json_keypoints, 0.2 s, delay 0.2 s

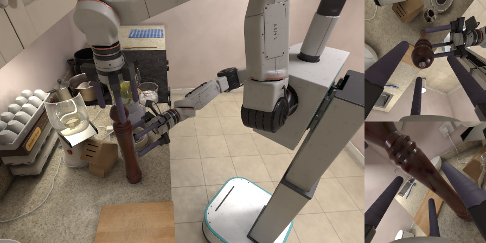R 378 508 209, 6 100 0, 100 -6 5, 94. L 387 527 358, 0 0 -100, 0 -100 0, 94. Camera -51 775 727, 48 -57 -66, -76 -65 2
{"right": {"points": [370.1, 388.7, 209.3, 320.8, 512.2, 206.1, 434.9, 504.8, 212.3]}, "left": {"points": [386.8, 527.8, 478.4, 386.9, 470.2, 358.7, 386.8, 584.4, 358.2]}}

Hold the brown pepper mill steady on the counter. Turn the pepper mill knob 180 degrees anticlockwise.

{"right": {"points": [372.1, 421.3, 209.8, 327.3, 544.7, 206.6, 433.4, 537.4, 212.9]}, "left": {"points": [391.1, 531.5, 446.6, 391.7, 485.5, 326.6, 391.6, 577.3, 326.6]}}
